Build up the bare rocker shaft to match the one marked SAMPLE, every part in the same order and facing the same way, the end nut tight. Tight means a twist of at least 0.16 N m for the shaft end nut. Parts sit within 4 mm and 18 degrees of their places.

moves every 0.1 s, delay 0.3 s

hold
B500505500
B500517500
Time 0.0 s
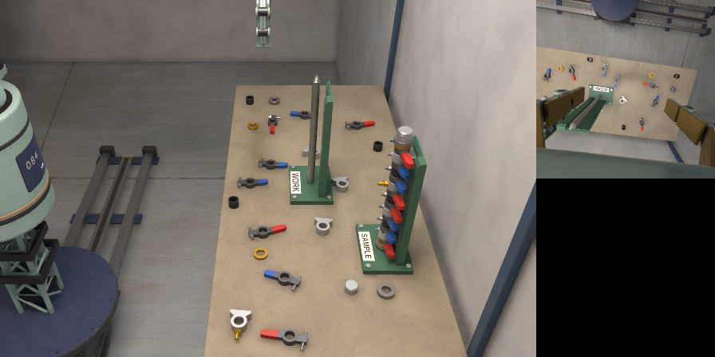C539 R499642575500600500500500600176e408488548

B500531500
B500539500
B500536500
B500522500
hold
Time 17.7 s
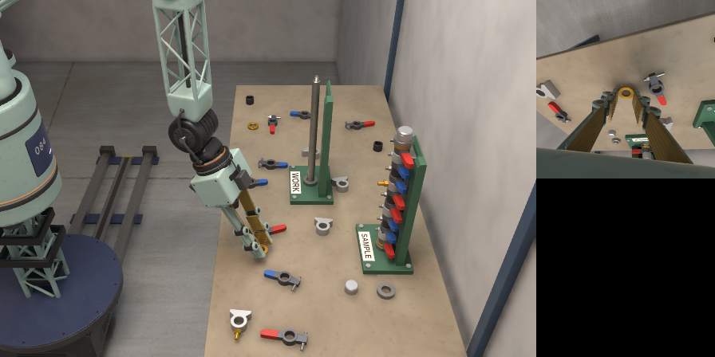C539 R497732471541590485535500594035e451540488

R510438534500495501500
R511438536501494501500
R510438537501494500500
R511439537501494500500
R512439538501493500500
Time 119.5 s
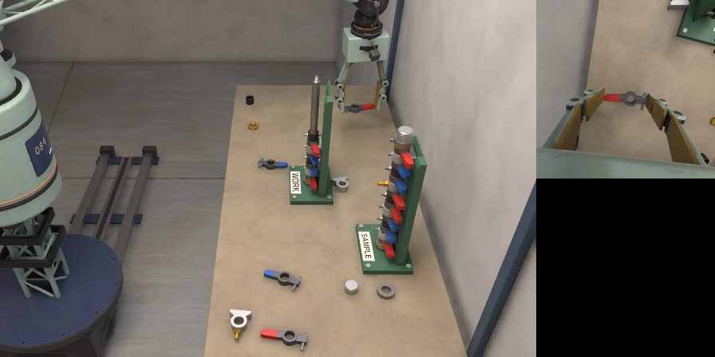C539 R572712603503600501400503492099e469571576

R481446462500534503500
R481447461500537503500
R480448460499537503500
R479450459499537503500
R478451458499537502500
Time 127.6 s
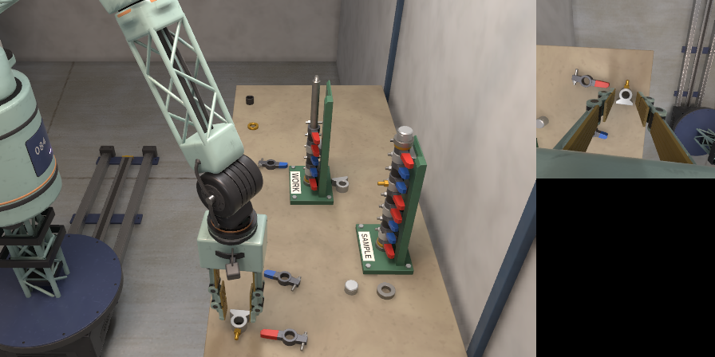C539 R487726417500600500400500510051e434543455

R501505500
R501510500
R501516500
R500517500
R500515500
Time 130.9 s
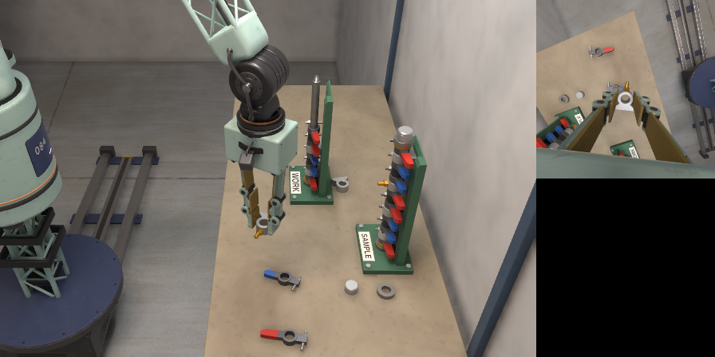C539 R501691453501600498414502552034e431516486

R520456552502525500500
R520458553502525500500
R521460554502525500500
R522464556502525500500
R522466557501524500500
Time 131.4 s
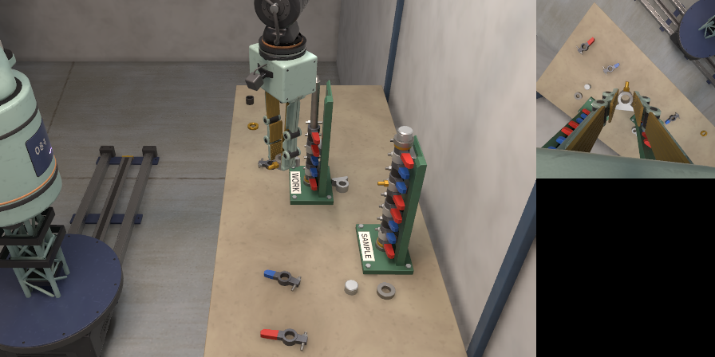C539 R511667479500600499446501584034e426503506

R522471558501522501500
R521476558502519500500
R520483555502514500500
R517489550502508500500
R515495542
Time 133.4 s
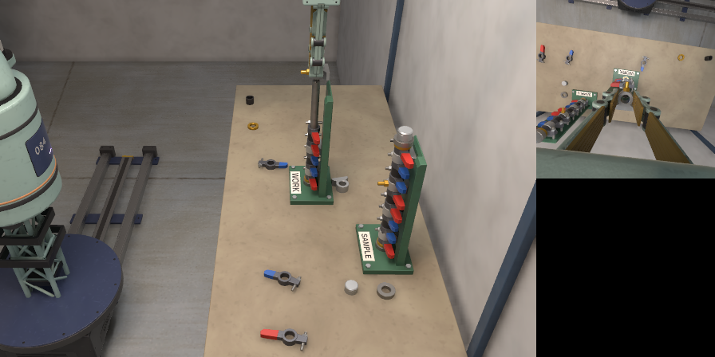C539 R531647538500600500500500600034e429502538

R500514499
R500521500
R500529500
R500538500
R500541500
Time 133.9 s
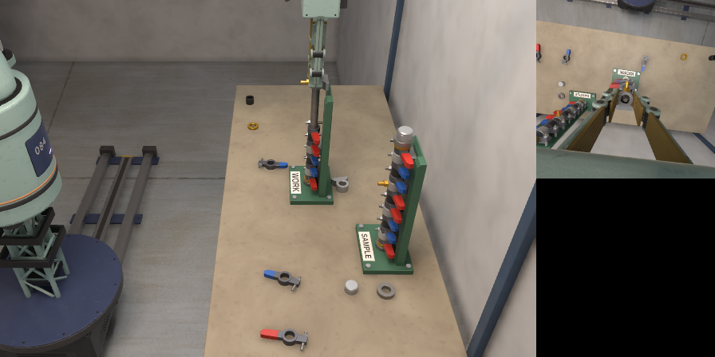C539 R531654538500600500500500600034e432504538

R500539500
R500534500
R500527500
R500521500
R500514500
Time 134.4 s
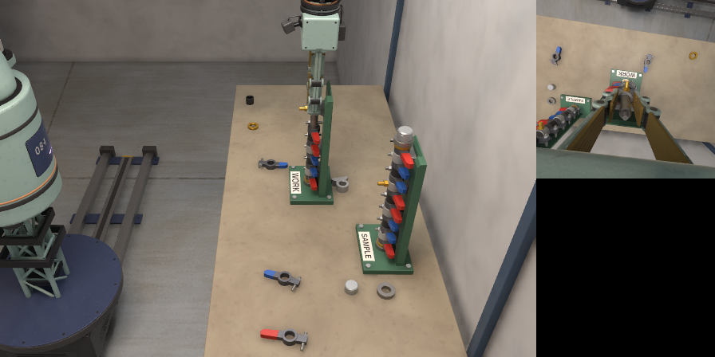C539 R531674538499600500500500600034e440513538

R500510500
R500506500
R500503500500500500510
R500502500500500500508
hold
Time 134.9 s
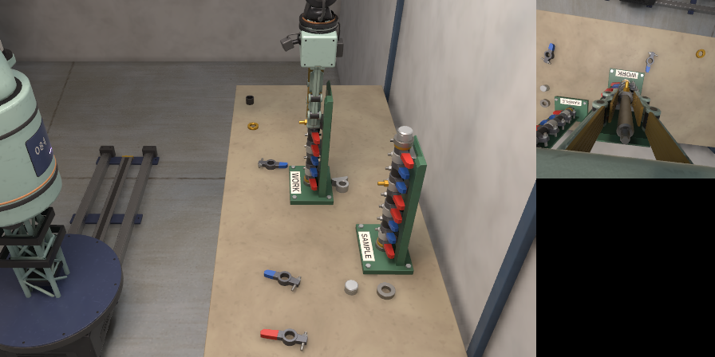C539 R531683538500600500500500600034e445518538

hold
hold
hold
hold
hold
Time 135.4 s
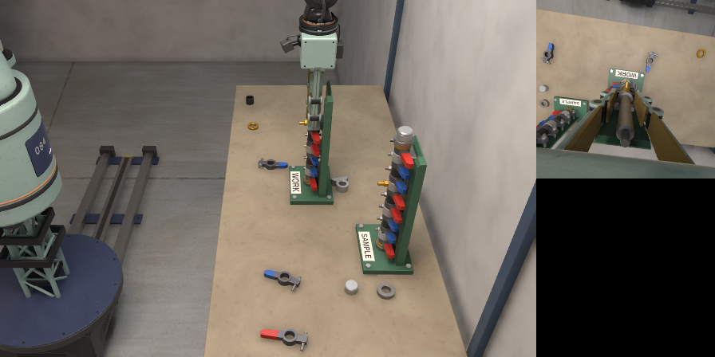C539 R531684538500600500500500600043e445518538

R494497500
R486494500
R474488500
R466485500500500500540
R463485495500503500540
R465489488500507501540
R467497477500514502540
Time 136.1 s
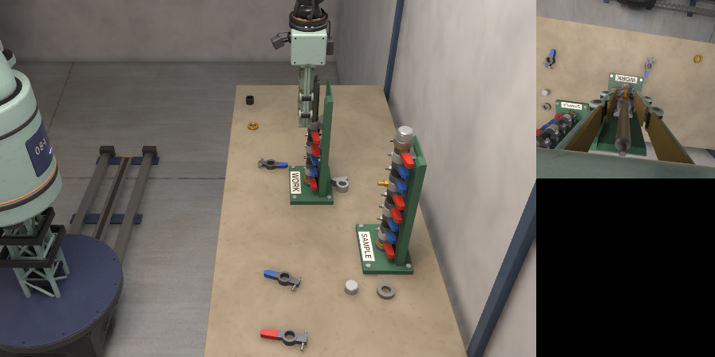C539 R524681538500600500500500600043e441514538

R470503467500521502540
R477511457501528501533
R486518451501533501500
R494524448500537502500
R498527447499539502500
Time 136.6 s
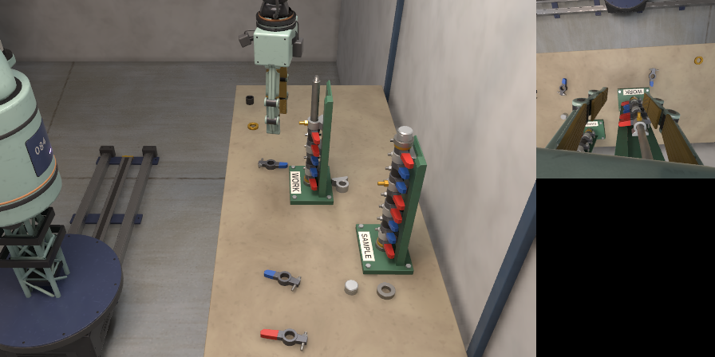C539 R506678527501600500524500597093e430503533

R502528447499539501500
R504529446499540500500
R506530446498540500500
R507531446498539500500
R508532447498538499500
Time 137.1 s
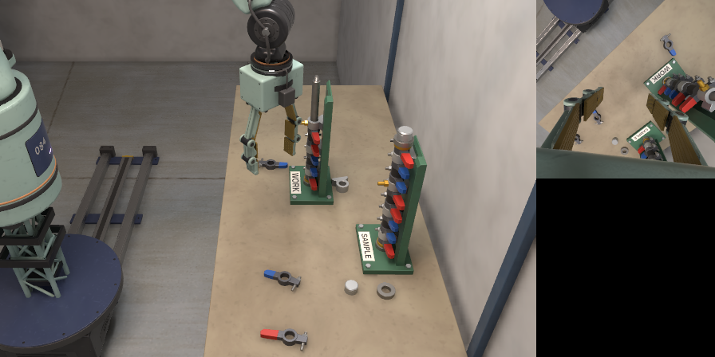C539 R504691499500600501581499559104e435510515

R508532448498538499500
R507531452498535499500
R507530457498530499500
R506530462498524499500
R505529467497518499500
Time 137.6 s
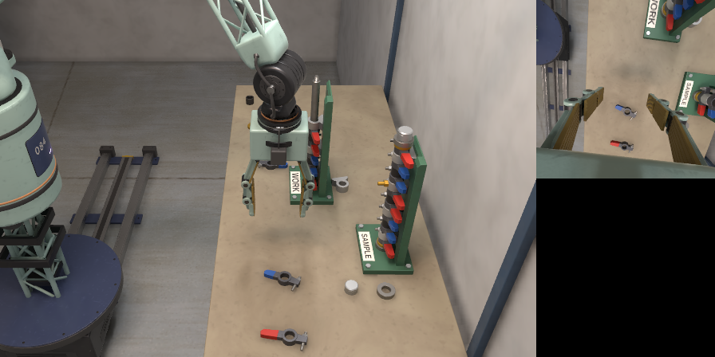C539 R508707472499600502600501491104e443525496

R505528473497511498500
R504525480498506498500
R502519487
R501515494498501499500
R501509498
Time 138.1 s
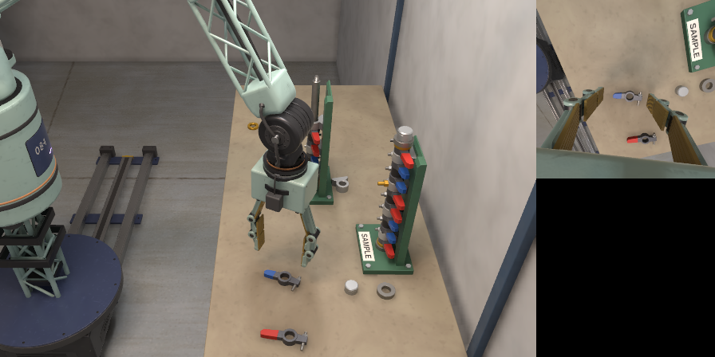C539 R511722454499600501590501457104e449540482

R501505499
hold
hold
hold
R500505500
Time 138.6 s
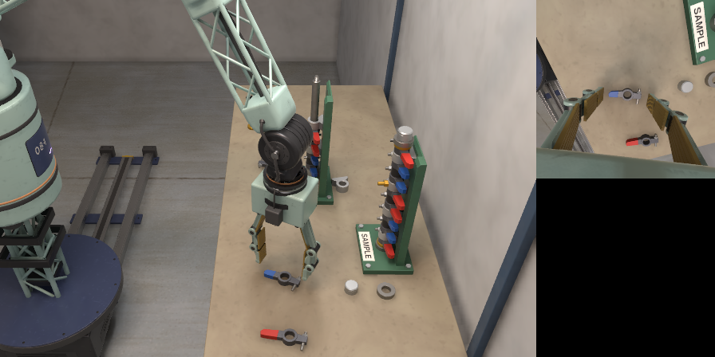C539 R511728452500600500590500456104e451546479

R500510500
R500516500
R500517500
R500515499
R500511500
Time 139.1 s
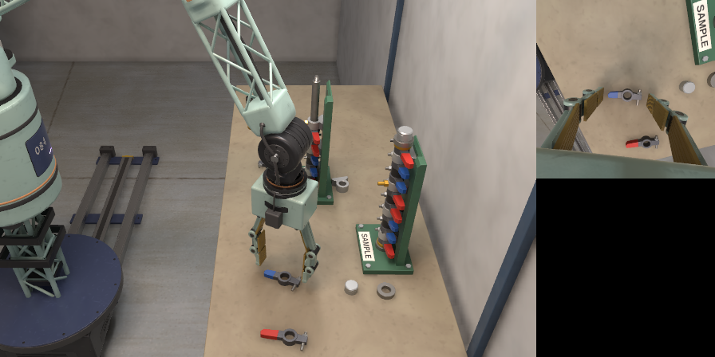C539 R511731452500600500590500456104e451547479

R499506500
R500504500
hold
hold
R499500500500499500475
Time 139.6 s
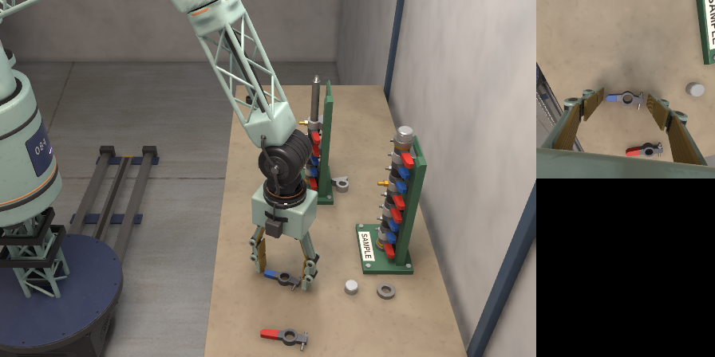C539 R511737452500600500590500456104e454552478

hold
R500500500
hold
hold
hold
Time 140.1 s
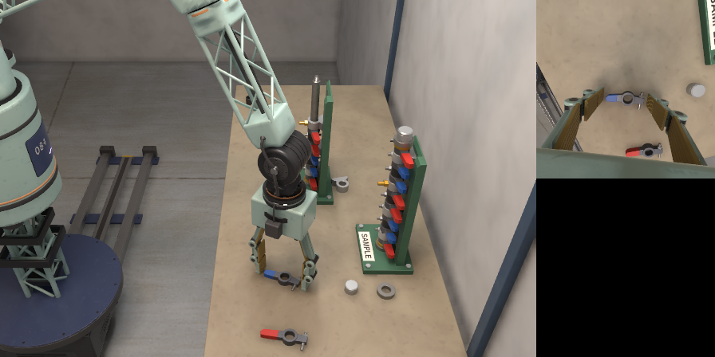C539 R511737451500600500590500456098e454553478

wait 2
R500494500
R500486501
R501473505
R503462511501498500500
R506451520501492501500
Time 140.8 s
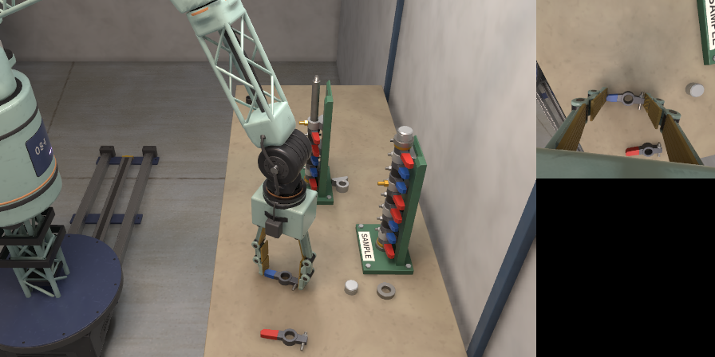C539 R511736452500600499590500456087e453552478

R508445527500485501500
R509442531500477502500
R509441532500471501500
R509442533501467501500
R509443534501465502500
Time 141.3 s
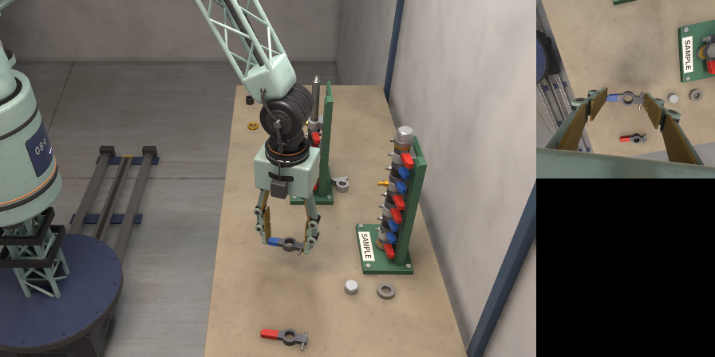C539 R514713461501600499596498471087e447536486

R510442534501465502500
R510442535501465502500
R510443536501464501500
R511445538501464501500
R511447541501463501500
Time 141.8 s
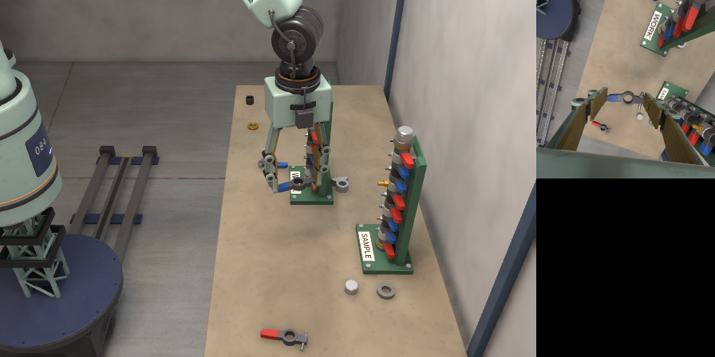C539 R518683478501600499595500531087e438517502

R512450543501463501500
R512456546501464501500
R513462547501465501500
R512471548501469501500
R511479547501474501500
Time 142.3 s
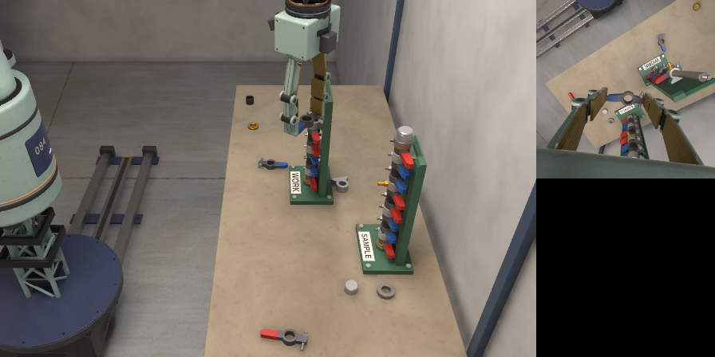C539 R523655499501600499556500583087e429503516

R510488545501479500500
R509494542501484500500
R508500535501489500500
R507503529502493500500
R505504521
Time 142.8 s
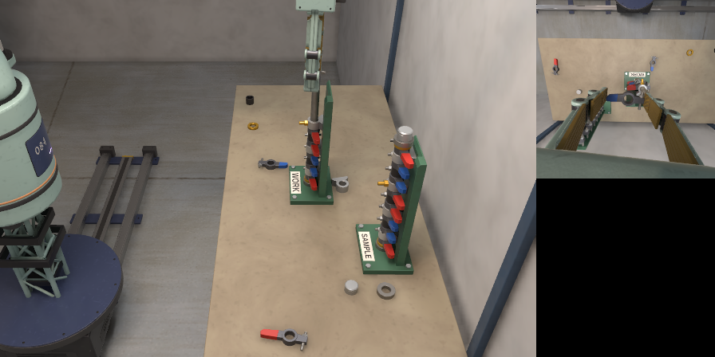C539 R529643523500600499510501599087e426500530

R502503514501498499500
R501503508
R501501504
R501500502
hold
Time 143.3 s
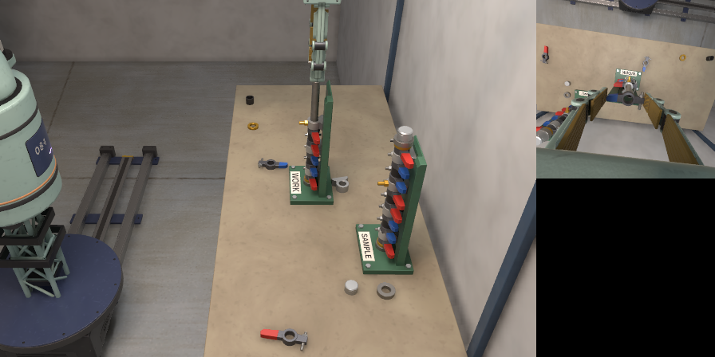C539 R531645535500600499500501600087e429501537

hold
hold
R500504500
R500509500
R500514500
R499514500
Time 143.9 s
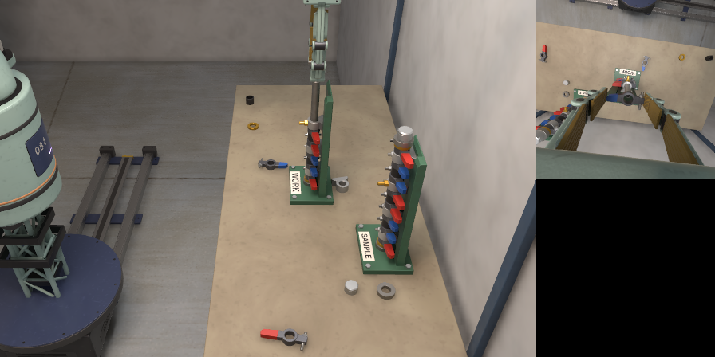C539 R531645536500600500500500600087e429501537

R500513500
R500512500
R500513500
R499517500
R500525500
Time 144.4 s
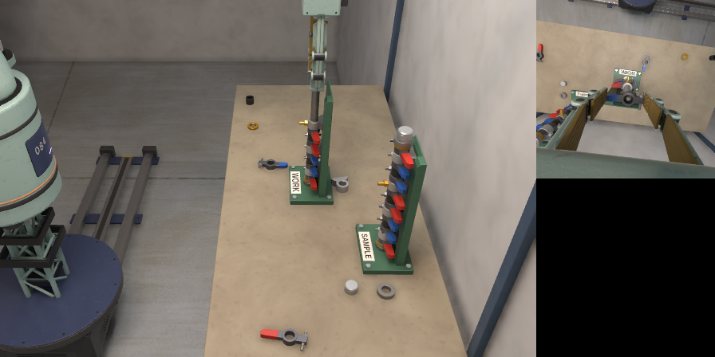C539 R531652536500600500500500600087e431504537

R500534500
R500537500
R500536500
R500530500
R500524500
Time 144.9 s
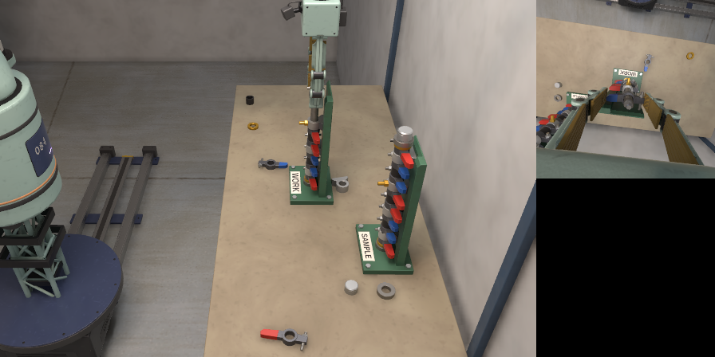C539 R531665536500600500500500600087e436508537

R499516500
R500511500
R500506500
R500504500500500500510
R500502500500500500508
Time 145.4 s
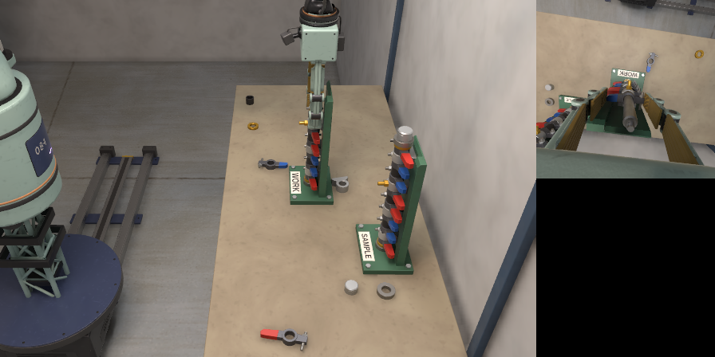C539 R531679536500600500500500600087e443515537

hold
hold
hold
hold
R494497500
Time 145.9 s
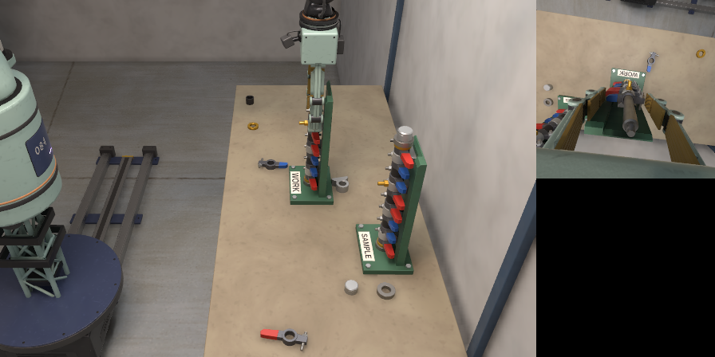C539 R531680536500600500500500600096e443516537

R486494500
R476489500
R470486501500500500460
R470488505500499501460
R475493512500499501460
R480503526500498501462
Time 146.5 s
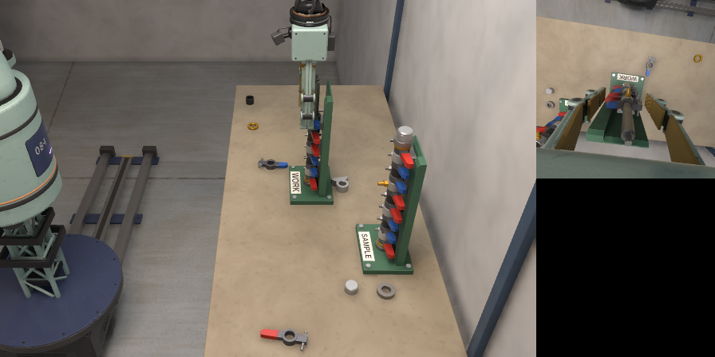C539 R524677536501600500500500600096e440512537

R482510540500497501500
R482517552
R481521560
R482522563
R482522563501501501500
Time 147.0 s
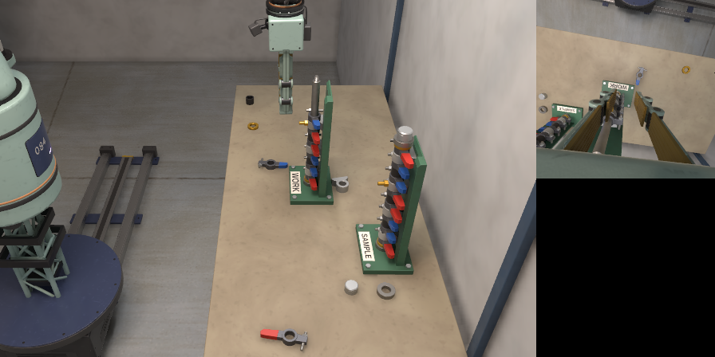C539 R512677549502600500497501600045e432505543

R483522563
R483522563502501501500
R484523563502501500500
R484523563502501500500
R484523564502501500500
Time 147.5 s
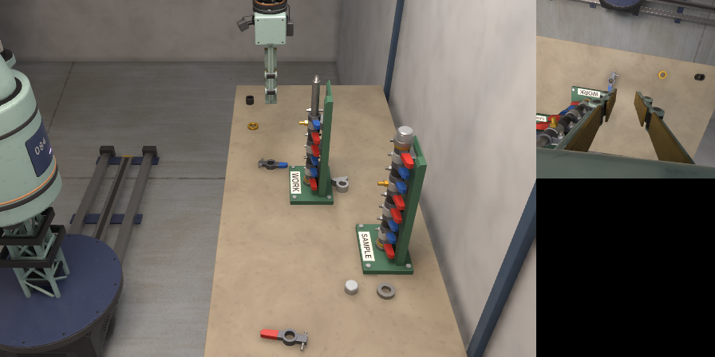C539 R502689581501600498498502600045e434509564

R485524563502502500500
R484525563
R484525562502501500500
R485527562502501500500
R486529559
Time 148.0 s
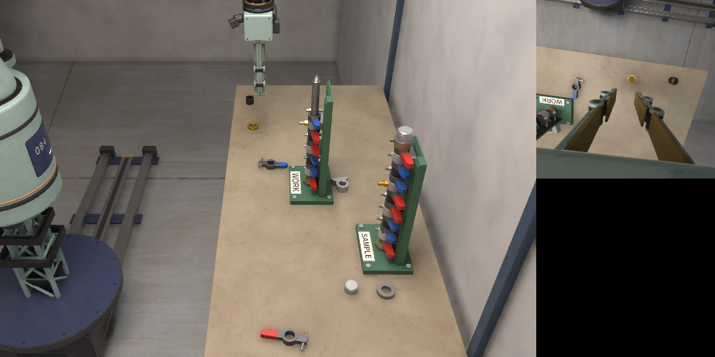C539 R494701614500600498501502600045e434517587

R488528554
R489527546502498500500
R491523535
R494521526503498499500
R497517516503498499500
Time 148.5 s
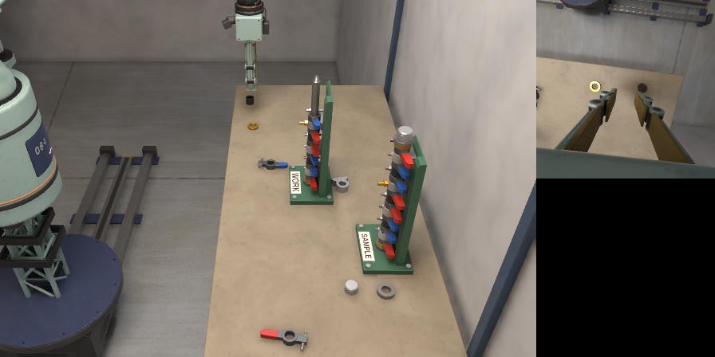C539 R486716644500600498502502600045e433530610

R499513509
R500508504
R500505501
hold
hold
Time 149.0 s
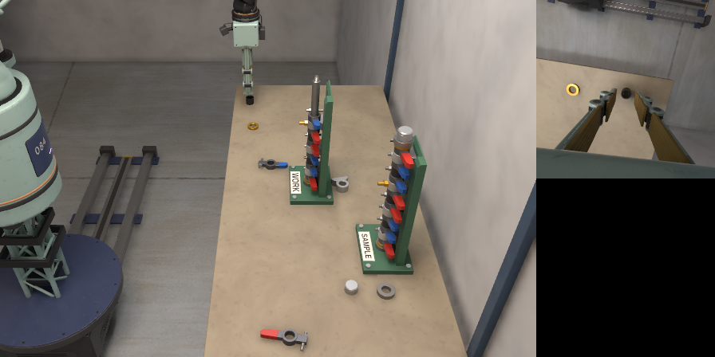C539 R483725654500600499499501600045e433539620

R501500500
hold
hold
hold
R500504500
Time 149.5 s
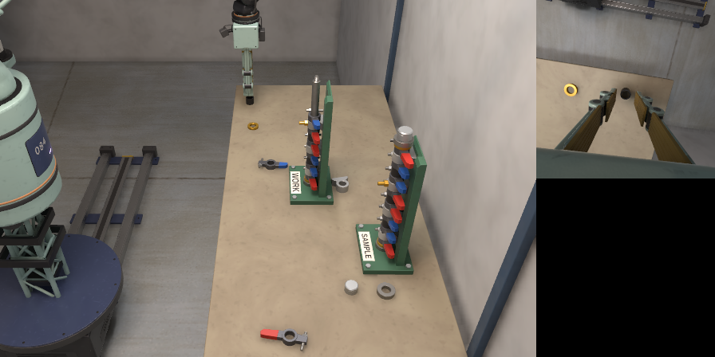C539 R484726655501600500499500600045e434540620

R500509500
R500515500
R500518499
R500516499
R500511500
R500505501
